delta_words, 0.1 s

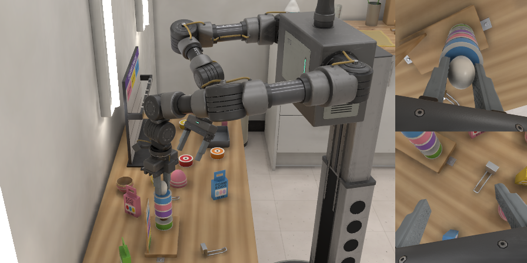R -35 894 1510, -41 83 -37, -66 0 75, 84. L -118 923 1337, 0 100 0, 62 0 78, 30. Camera 1089, 0 47 88, 100 1 0

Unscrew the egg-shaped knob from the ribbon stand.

R right 0 L left 1 up 2 away 1 ccw 30 close 11
